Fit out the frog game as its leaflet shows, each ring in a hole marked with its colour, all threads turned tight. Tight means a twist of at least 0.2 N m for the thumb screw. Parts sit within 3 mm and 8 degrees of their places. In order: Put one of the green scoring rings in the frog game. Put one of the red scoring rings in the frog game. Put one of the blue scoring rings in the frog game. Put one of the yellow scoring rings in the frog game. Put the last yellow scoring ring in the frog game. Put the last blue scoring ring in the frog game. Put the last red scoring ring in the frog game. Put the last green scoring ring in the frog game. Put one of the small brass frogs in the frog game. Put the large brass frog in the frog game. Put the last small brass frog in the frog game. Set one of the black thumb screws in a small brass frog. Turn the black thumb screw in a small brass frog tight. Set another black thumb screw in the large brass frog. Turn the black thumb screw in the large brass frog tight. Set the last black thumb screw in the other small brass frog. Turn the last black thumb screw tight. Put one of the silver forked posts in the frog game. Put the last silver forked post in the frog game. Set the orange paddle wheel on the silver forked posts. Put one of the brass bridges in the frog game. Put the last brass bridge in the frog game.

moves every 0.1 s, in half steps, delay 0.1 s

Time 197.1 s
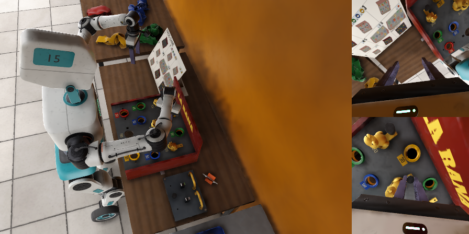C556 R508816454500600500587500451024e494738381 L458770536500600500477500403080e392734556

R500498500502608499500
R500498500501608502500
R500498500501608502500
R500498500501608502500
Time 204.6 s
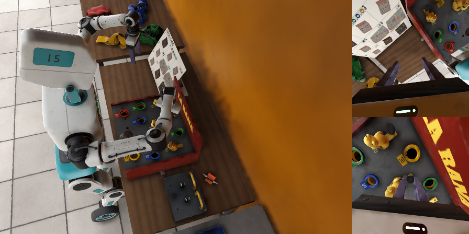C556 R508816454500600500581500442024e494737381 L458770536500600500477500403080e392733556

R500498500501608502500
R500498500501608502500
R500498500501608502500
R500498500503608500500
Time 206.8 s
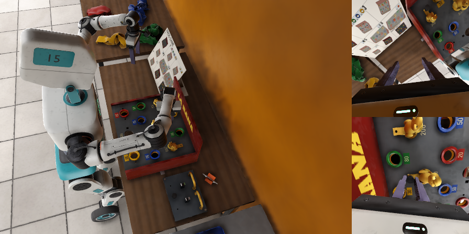C556 R508816454500600501400500492035e493733382 L458770536500600500477500403080e392734556

R498500501500492500500
R500502500500454500500
R500502500500416500500
R500500500500398500500
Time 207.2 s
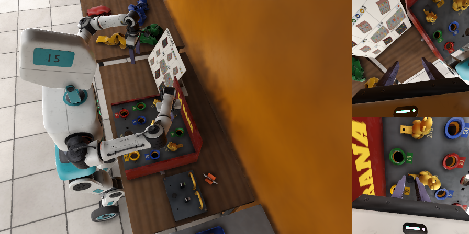C556 R508816454500600501405500468031e493733382 L458770536500600500477500403080e392734556

R499500498499394498500
R500500500499394498500
R500500500500394500500
R500500500500394500500
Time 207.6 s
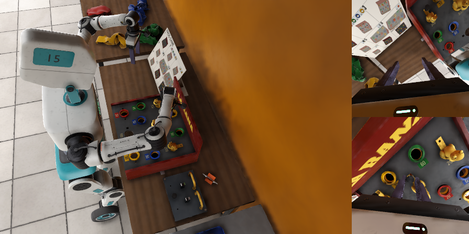C556 R508816454500600500457500410031e494735382 L458770536500600500477500403080e392734556

R500500500500394500500
R500500500500392500500
R500500500502394499500
R500500500502394499500
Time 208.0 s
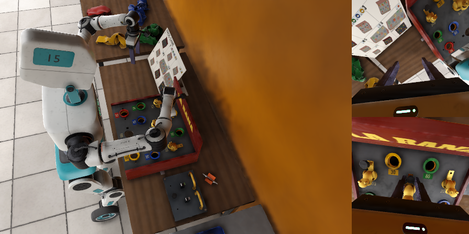C556 R508816454500600501546501411031e494738381 L458770536500600500477500403080e392734556

R500500500499394498500
R500500500499394498500
R500500500500394500500
R500500500500394500500
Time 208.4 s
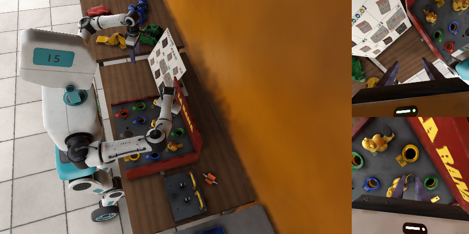C556 R508816454500600500593500462031e494739381 L458770536500600500477500403080e392734556

R500500500500394500500e500500500
R500502500500394500500
R500500500500400500500
R500500500500438500500
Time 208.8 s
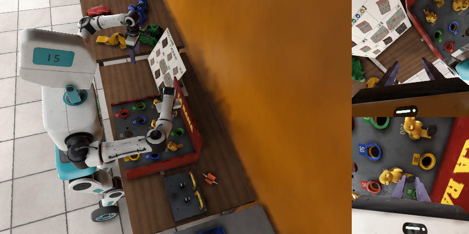C556 R508816454500600501591500541031e494739381 L458770536500600500477500403080e392733556

hold
R500500500500498500500
R500500500500500500468
hold
hold
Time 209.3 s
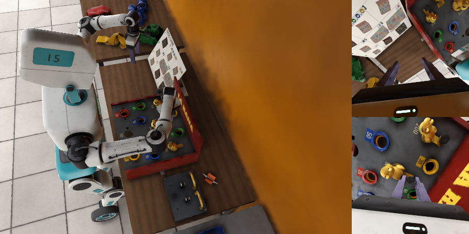C556 R508816454500600501582499557031e495740380 L458770536500600500477500403080e392733556

hold
hold
hold
R500500500500506500500
R500500500500542500500
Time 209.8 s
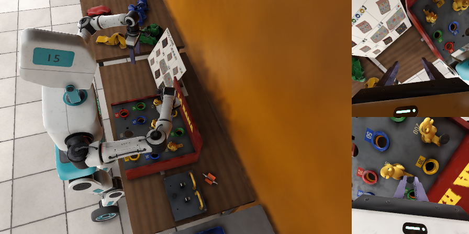C556 R508816454500600501583499556024e495740380 L458770536500600500477500403080e392733556

R500500500500582500500
R500500500500598500500
R500500500500600500500
R500500500500600500500
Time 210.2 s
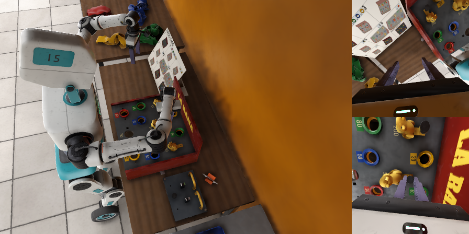C556 R508816454500600501600499509024e494739381 L458770536500600500477500403080e392733556

R499500498501600502500e500488503
R499500498501602502500
R499500498501602502500
R499500498500600503500
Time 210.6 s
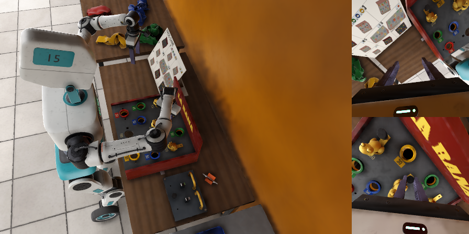C556 R508816454501600501578500437024e494737381 L458770536500600500477500403080e392733556

R497500500500600503500
R498500501501600502500
R498500501501600502500
R498500501501602502500
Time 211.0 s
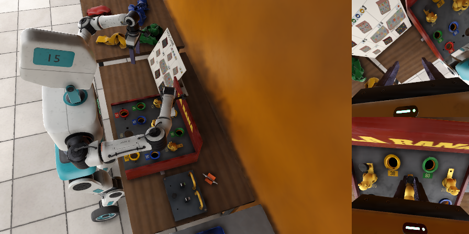C556 R508816454501600500512500401024e494736381 L458770536500600500477500403080e392733556

R498500501503602500500
R498500501503602500500
R500500500501596502500
R500500500500560500500
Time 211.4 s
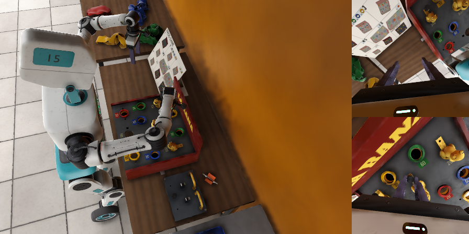C556 R508816454500600501440501420025e494735381 L458770536500600500477500403080e392733556

R500500500500522500500
hold
R500500500500502500500
hold
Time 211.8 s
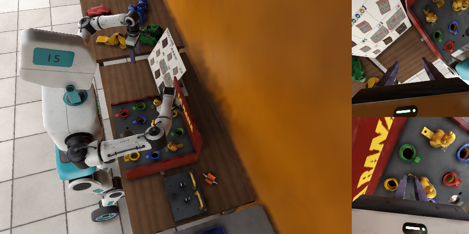C556 R508816454500600501422501438024e494735381 L458770536500600500477500403080e392733556

R500500500500504500500
R500500500500520500500
R500500500500532500500
R500500500500524500500
hold
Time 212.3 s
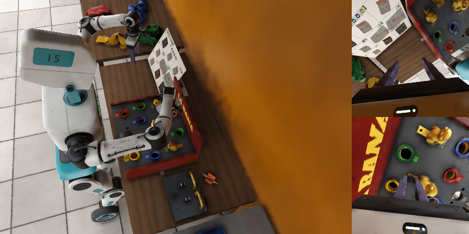C556 R508816454500600501415501448025e494734381 L458770536500600500477500403080e392733556

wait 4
R502502499
hold
hold
R502502499500520500500
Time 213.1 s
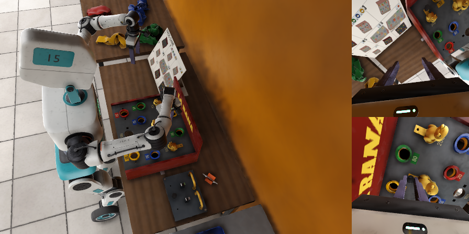C556 R508816454500600501413501451024e494734381 L458770536500600500477500403080e392733556

R502502499500534500500
R500502500500526500500
hold
hold
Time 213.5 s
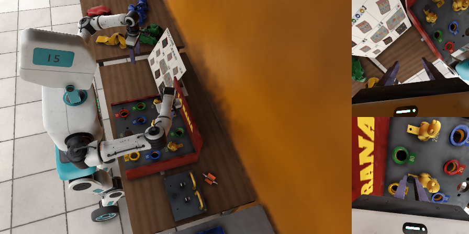C556 R508816454500600501406501465024e494734381 L458770536500600500477500403080e392733556

R500502500500518500500
R500502500500534500500
R500502500500526500500
hold
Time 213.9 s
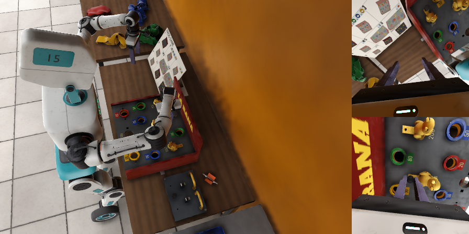C556 R508816454501600501402501479025e494734382 L458770536500600500477500403080e392733556

hold
R500504500500504500512
hold
hold
hold
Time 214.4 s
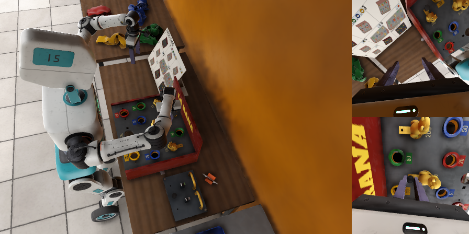C556 R508816454501600501402501480026e494734382 L458770536500600500477500403080e392733556

R498496501500500500500
R498474501
R500450497500502500507e496468498
R502426486500504500500
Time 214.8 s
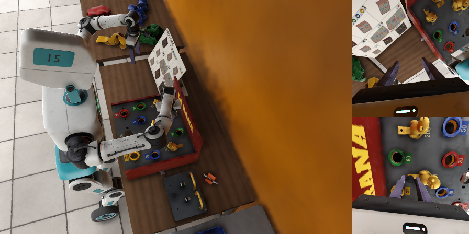C556 R508813454500600501402501481044e493730381 L458770536500600500477500403080e392733556

R505412469500506500500
R507426441500508503500
R509456413500510503500
R512488393500512500500
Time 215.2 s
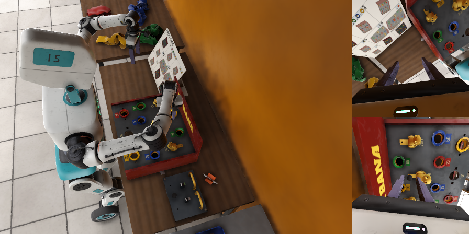C556 R509798447500600501401500485043e493723373 L458770536500600500477500403080e392734556

R514514382498512501500
R515530376498514501500
R515536376498514501500
R515536376498514501500
